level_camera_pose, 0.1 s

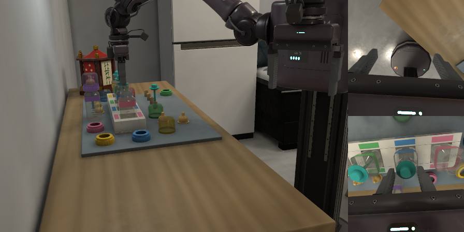R -188 223 1158, 0 100 0, 24 0 -97, 44. L 254 154 669, 0 100 0, -77 0 63, 110. Base. Camera 384, -1 30 95, 100 3 0
R453556540500600500524500403044 L563538417500600500423500563110 B500500500

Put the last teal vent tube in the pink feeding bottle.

R453555540500600500525500403044
